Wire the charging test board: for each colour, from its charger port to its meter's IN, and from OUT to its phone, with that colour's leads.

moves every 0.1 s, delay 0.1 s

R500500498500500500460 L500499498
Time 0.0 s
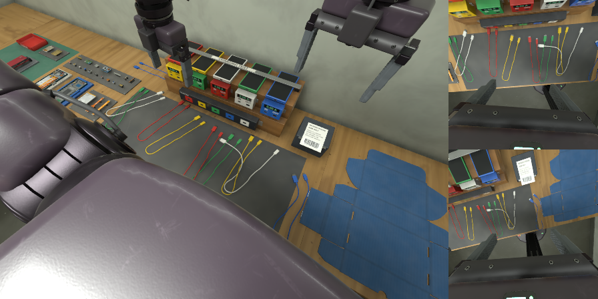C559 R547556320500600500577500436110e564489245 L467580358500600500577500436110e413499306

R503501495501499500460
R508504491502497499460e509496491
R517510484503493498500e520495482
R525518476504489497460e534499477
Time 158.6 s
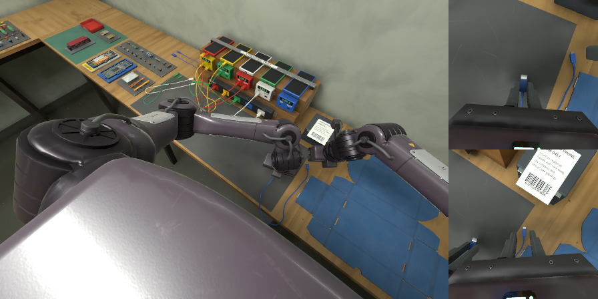C559 R586659338501594534600500498025e603570245 L551668332514594531591499459014e469594332

R499513497501506500500
R500517497501507500500e495508502
R500520497500507500500e492509505
R500520499500506500500e491511504
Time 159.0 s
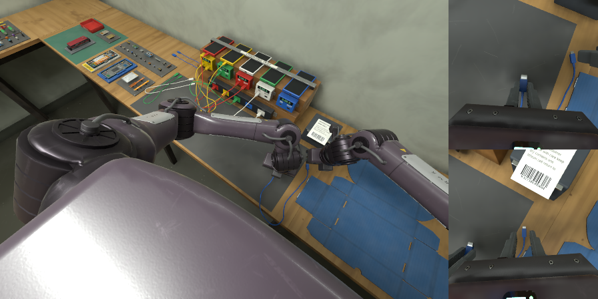C559 R586664337503594534599500490025e601572245 L551668332514594531591499459014e469594332

R499520498500504500500e491511504
R499516498
R500512498500501500500
R500508499
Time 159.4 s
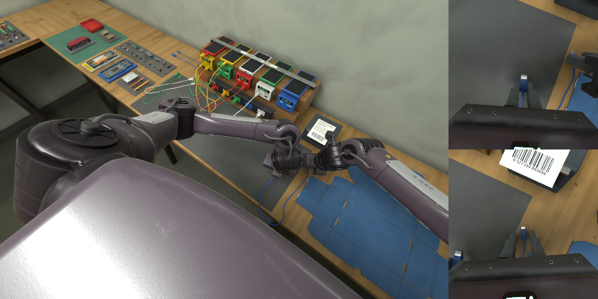C559 R586673337506594534599500484025e598577246 L551668332514594531591499459014e469594331

hold
hold
hold
R499501499500500500475
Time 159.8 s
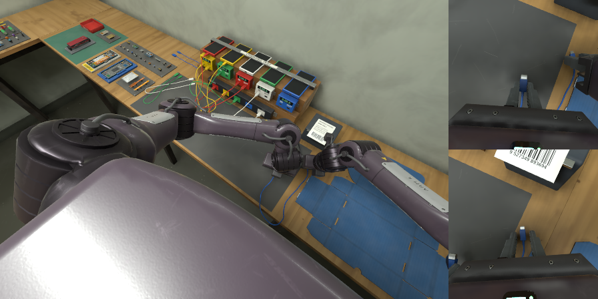C559 R586675337506594534599500483025e598578247 L552668332514594531591499459014e469594332

hold
hold
hold
hold
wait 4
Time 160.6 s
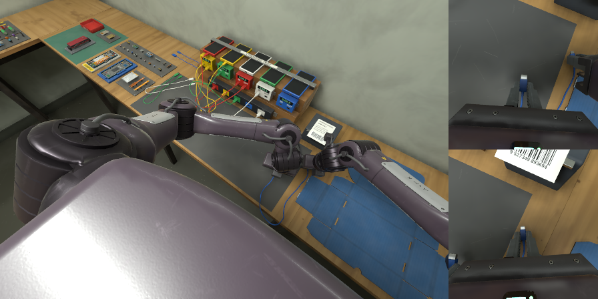C559 R586675337506594534599500483011e598578247 L552668332514594531591499459014e469594332

hold
R499490499 L500488501
R499477499500501500500 L500476504500502501500
R500462498501505500500 L500464513500507501500
R501454497500510500500e510482499 L500458523501512500500e495470520
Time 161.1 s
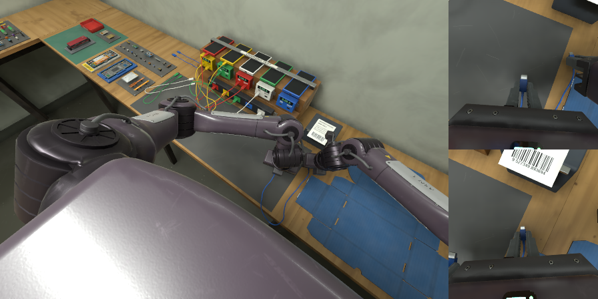C559 R586670337506594534598500482011e599576246 L552663333515594531591500458014e470593332

R502453497500518500500e505482504 L501462536501516500500e489458526
R502458497500524500500 L501472546500517500500e486465520
R501467497499524500500 L501480549499511500500e487478512
R501476497499522500500 L500486545500505500500
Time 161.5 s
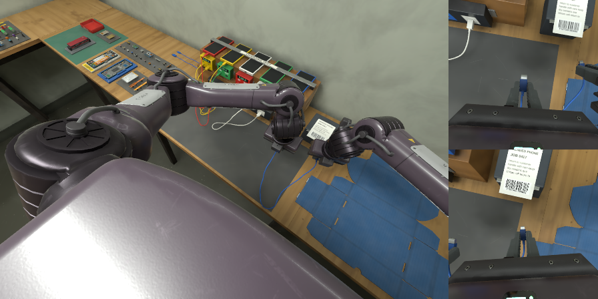C559 R587651336514594532591501458011e603569246 L552648348520594528580500440014e465579341

R501485497500516500500 L500491532
R501491496500510500500 L501494518
R501495497500505500500 L500496507
hold
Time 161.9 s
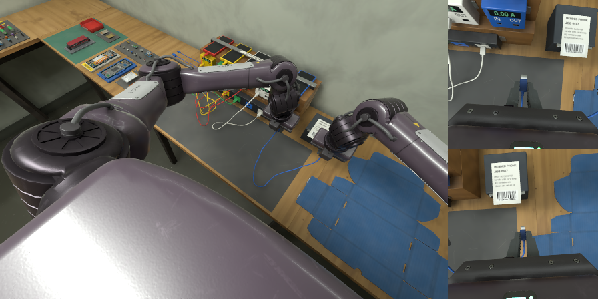C559 R587644335521594527578500437011e601567248 L553644363522594526577500436014e464575343

hold
hold
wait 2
R500500497 L500500498
hold
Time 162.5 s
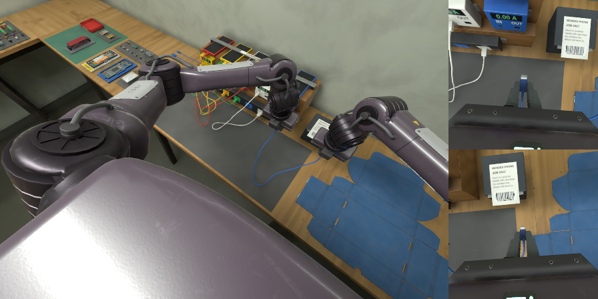C559 R587644335522594526577500436011e600567249 L553644364522594527577500436014e463575343

hold
L500499498
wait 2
R500497498 L500497498
R500490498e499490502 L500490498e502491500
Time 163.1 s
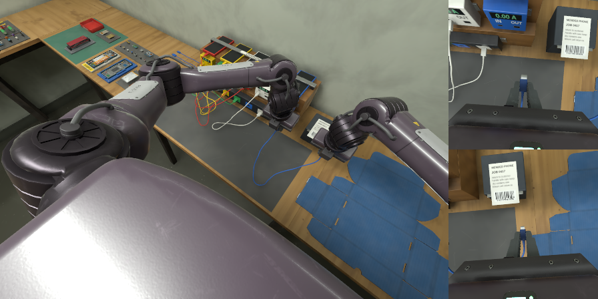C559 R587644334522594526577500436011e601568248 L553644363522594527577500436014e463575343

R500481499e499482502 L500481499e502482500
R500475499e498478502 L500476499e502478500
R500475498e499478502 L499475498e503478500
R500477498e499479502 L500476498e503479500
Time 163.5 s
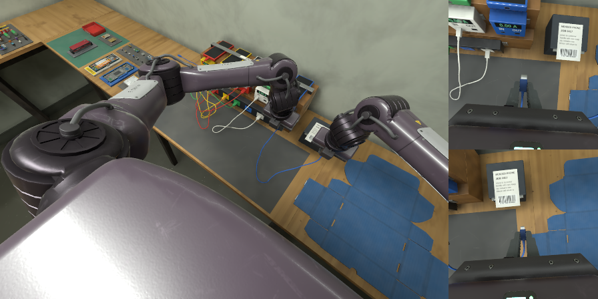C559 R587643335522594527577500436011e601568248 L553643364522594527577500436014e463575343

R500481498e498481502 L500480499e502481499
R500488498e498485501 L500488499e502485499
hold
hold
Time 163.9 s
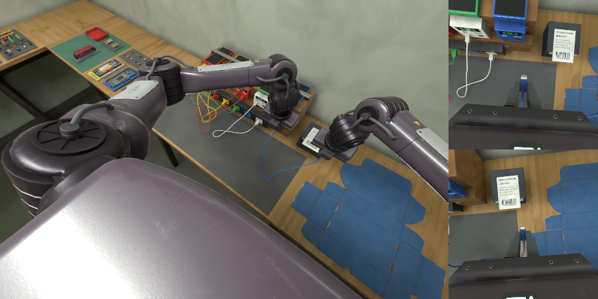C559 R587644334522594526577500436011e601568248 L553644364522594527577500436014e463575343

hold
hold
hold
L500498498
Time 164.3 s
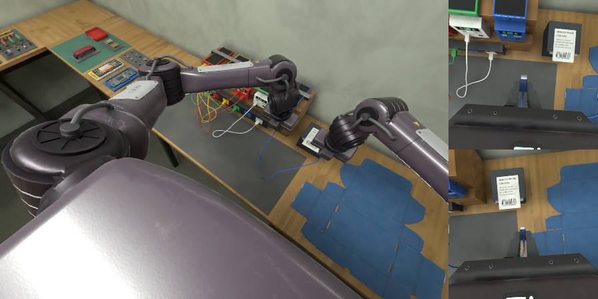C559 R587644334522594526577500436011e601567248 L553644363522594527577500436014e463575343

B500506500
B500516500
R498499500 B501528500
B501538500
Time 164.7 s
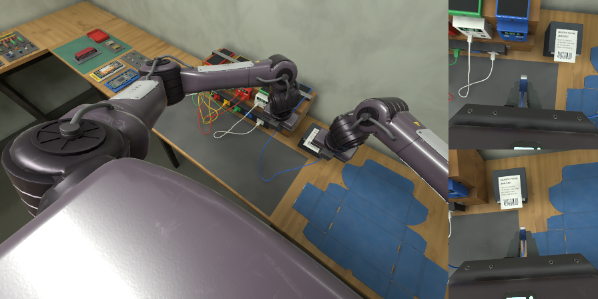C559 R587644335521594527577501436011e600567249 L552644364521594527577501436014e463575343

B501546501
B501551501
L499499499500500499500 B501554501
B501553500
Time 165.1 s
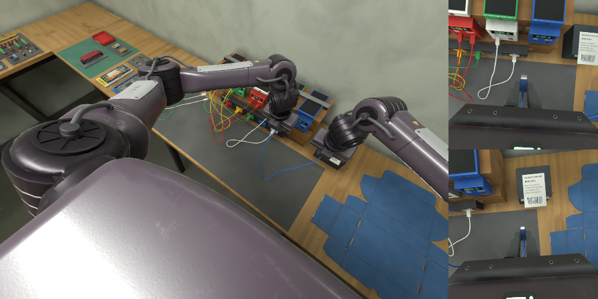C559 R587644335522594526577500436011e603567246 L553644364522594527577500436014e466575341

B501548500
B501542500
B501534500
B501523500
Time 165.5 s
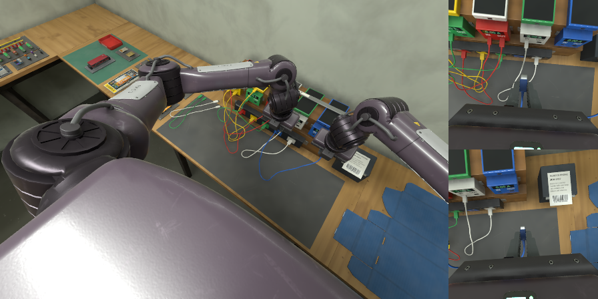C559 R588644334522594526577500436011e603567246 L553644363523594526577500436014e466575341

B500511500
hold
hold
hold
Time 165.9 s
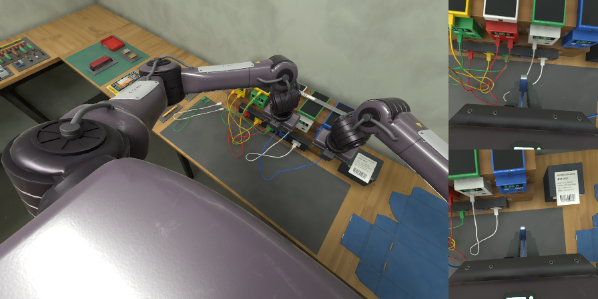C559 R588644334522594526577500436011e602567247 L554644363522594527577500436014e464575342

hold
hold
hold
hold
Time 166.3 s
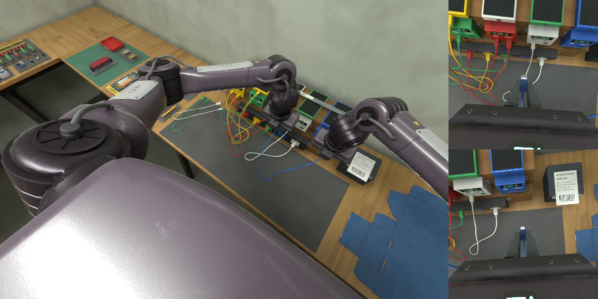C559 R587644335522594526577500436011e601567248 L553644364522594527577500436014e463575343

hold
hold
hold
hold
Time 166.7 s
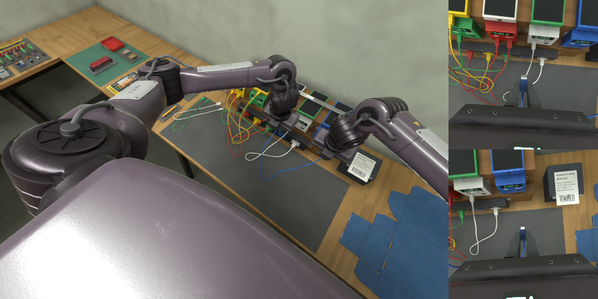C559 R587644334522594526577500436011e601567248 L553644363522594527577500436014e463575343

R499499499 L498504505
L497510512
L498524516
L501538517
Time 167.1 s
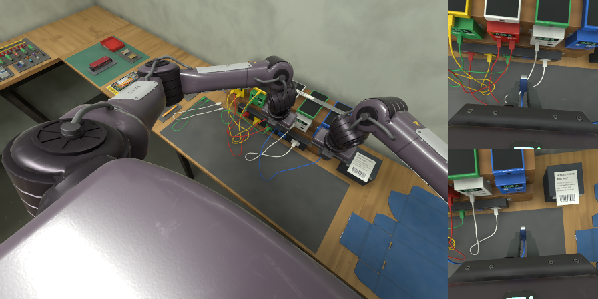C559 R587644335522594526577500436011e601567248 L552648367522594527577500436014e463575343

L506549513
L511553507
L515549502
L517540498e530512488
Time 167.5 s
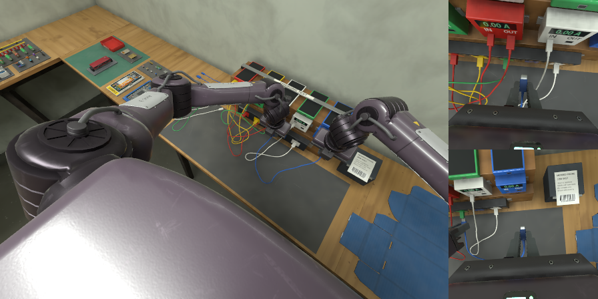C559 R587644334522594526577500436011e601567248 L556669373522594526577500436014e468582339

L515527496
L511515496
L505506497
L501501498
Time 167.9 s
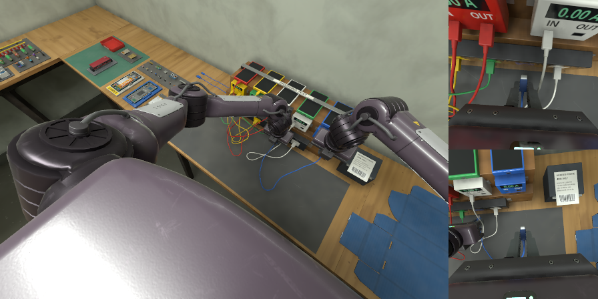C559 R587644334522594526577500436011e600567248 L561680372522594527577500436014e477586335

hold
hold
L502499502
L504499505
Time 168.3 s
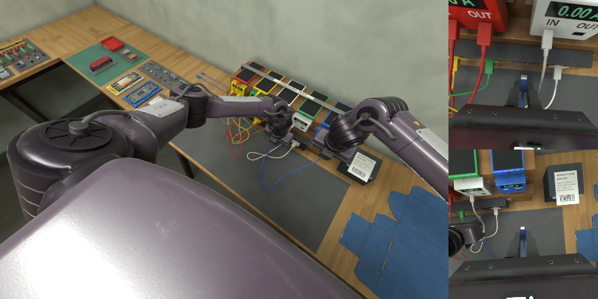C559 R587644334522594526577500436011e601567248 L561681372522594527577500436014e477586335

L505498506
L505498506
L504498505
L503499503
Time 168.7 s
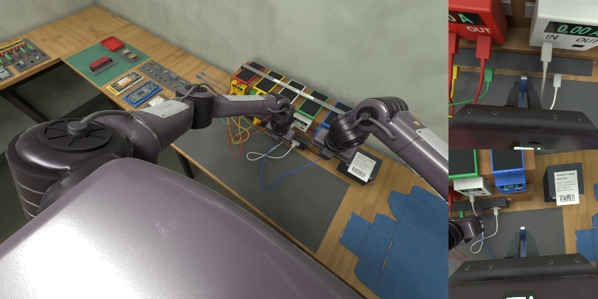C559 R587644335522594526577500436011e600567248 L564681376522594527577500436014e481586334

L503499502
L503498503
L503498504501500500500
L504499504
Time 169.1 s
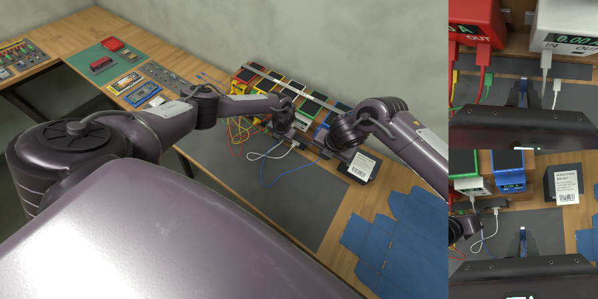C559 R587644335522594527577500436011e601567249 L565681377522594526577500436014e484585333

L505499505
L507499507
L507499508
L508499508501500499500
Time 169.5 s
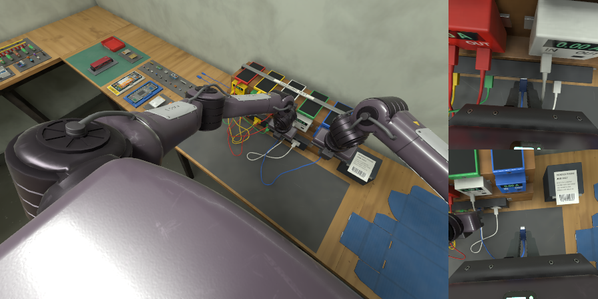C559 R588643335522594527577500436011e601567250 L567681379521594526577500436014e488585333

L506499506
hold
hold
L503499502501500498511
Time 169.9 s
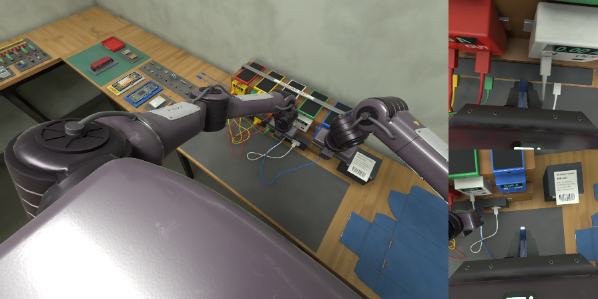C559 R588643336522594527577500436011e601567250 L567681380521594526577501436014e491584332

L500499499
L500499498501500498500
R499499497 L500497497
R498503490 L497489495
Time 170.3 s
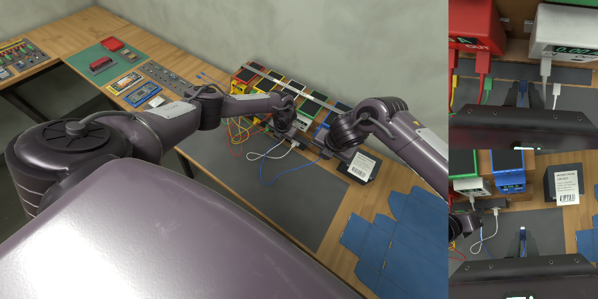C559 R587644335522594526577500436011e600567248 L566681378522594526577500436025e487585332

R497509481 L493476493
R496516471 L487459491
R496521466 L483446490e471483517
R497517472 L478440491e470478517
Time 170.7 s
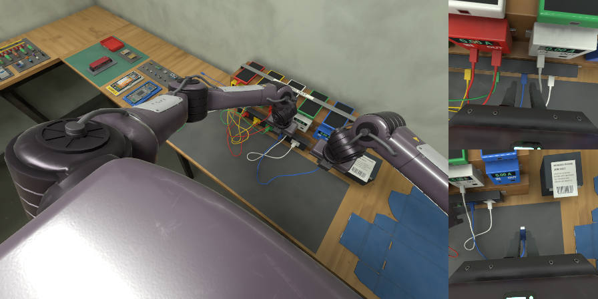C559 R586649326522594527577500436011e603570243 L562668376523594527577500436025e478583336

R498511482 L474441492500500500503
R499506491499500500500 L464448492
R499501497 L455460492500499500500
L451481492
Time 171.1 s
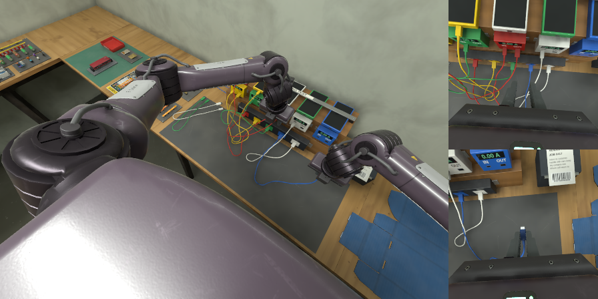C559 R585654320522594526577500436011e606573238 L549644373523593528577500436025e461574343

L454500492
L466507493
L480505495
L492503497
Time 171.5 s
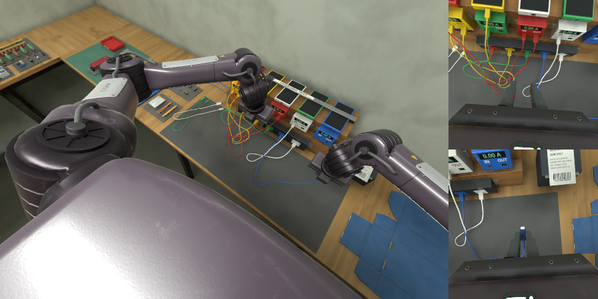C559 R586654320522594526577500436011e607573238 L533643370523593528577499437028e444572342

hold
hold
L499499498
B501501500
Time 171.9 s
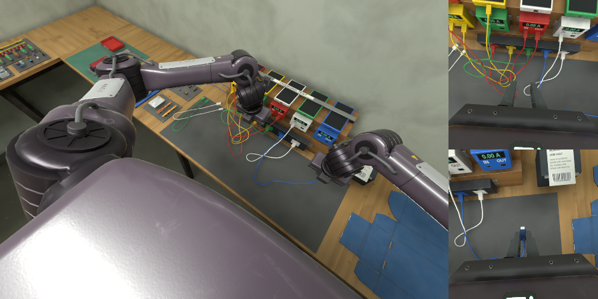C559 R586654320522594526577500436011e606573238 L531644370523593527577500437028e441572342

B506508500
B514520500
B523532500
B527537500
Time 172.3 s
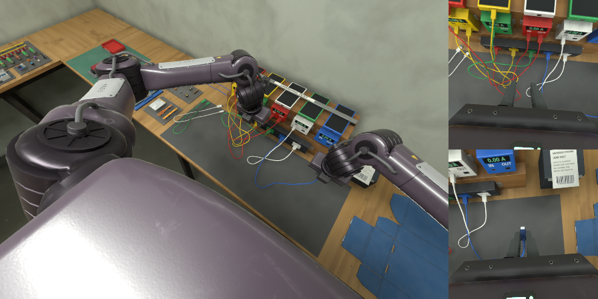C558 R585654321521594527577501436011e606573239 L531643372523593528577500437028e441572343

B525535501
B518526501
B508512500
hold
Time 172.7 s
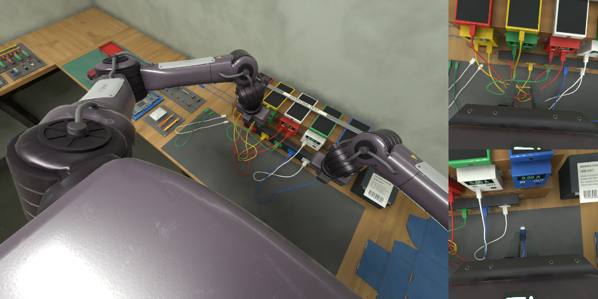C559 R586654318522594525577499436011e607573233 L531645368523594526577499437028e443572337

hold
hold
hold
hold
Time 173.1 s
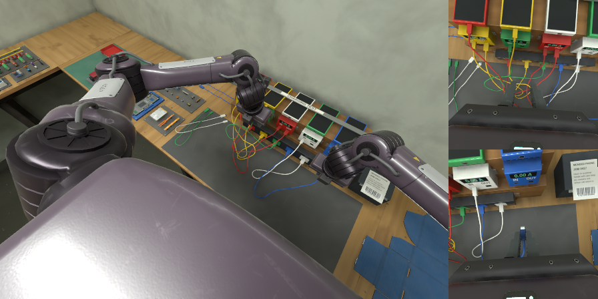C558 R585654320521594527577500436011e606573240 L531643371523593528577500436028e441572345

hold
hold
hold
hold
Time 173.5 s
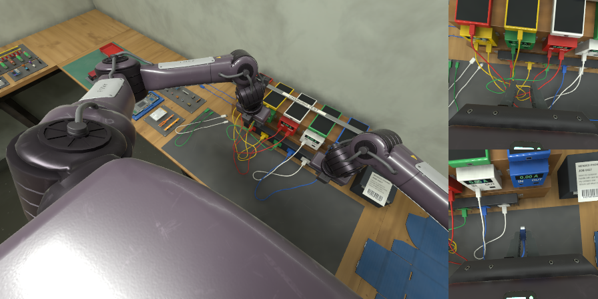C559 R586654319522594526577500436011e606573237 L531644370523593527577499437028e442572341

hold
hold
R503499506 L494501497
R509498511 L488500491
